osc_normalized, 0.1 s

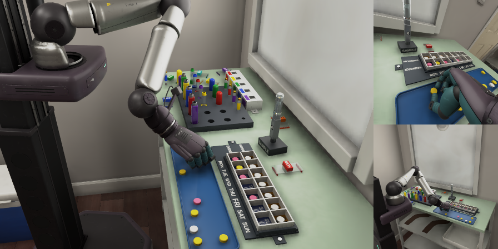R 470 -125 6, 21 27 -94, 86 -51 5, 5, tips 18 31 106, 18 59 108, 7 44 72, -10 40 65, -22 39 58. Base. Camera 494 -868 571, -7 86 -51, 100 8 -1

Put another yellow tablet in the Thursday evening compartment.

[0.066, -0.060, 0.071, -0.075, 0.039, -0.002, 1.00, 0.000, 0.000, 0.000, 0.000, 0.000, 0.000, 0.000, 0.001, -0.010, 0.000, 0.003, -0.010, 0.000, 0.007, -0.010, 0.000, 0.000, 0.000]
